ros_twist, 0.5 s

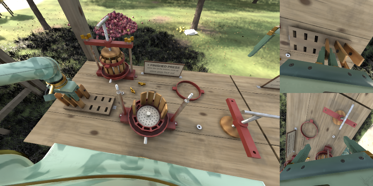R 471 -383 1172, 0 0 -100, -83 -56 0, 110. L 366 407 927, 0 0 -100, -1 100 0, 11. Base. Head 9 54. Camera 137 11 1369, 58 9 -81, 15 -99 0

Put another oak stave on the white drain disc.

right_twist: {linear: {x: 0.000, y: 0.000, z: 0.000}, angular: {x: 0.00, y: 0.00, z: 0.00}}
right_gripper: {position: 0.110}
left_twist: {linear: {x: 0.011, y: -0.060, z: 0.124}, angular: {x: 0.00, y: 0.01, z: 0.44}}
left_gripper: {position: 0.000}
cmd_vel: {linear: {x: 0.000, y: 0.000}, angular: {z: 0.000}}
head: {pan: 0.00, tilt: 0.00}
